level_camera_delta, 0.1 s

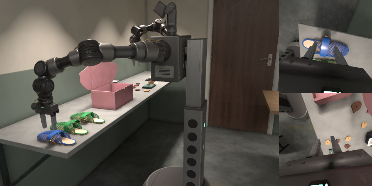R -37 235 1970, 1 100 1, -92 0 40, 35. L -463 420 1038, 0 100 0, -91 0 42, 55. Base. Camera 522, -1 24 97, 100 3 0

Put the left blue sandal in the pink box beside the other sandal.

R501500500 L500507500500500500500 B500500500
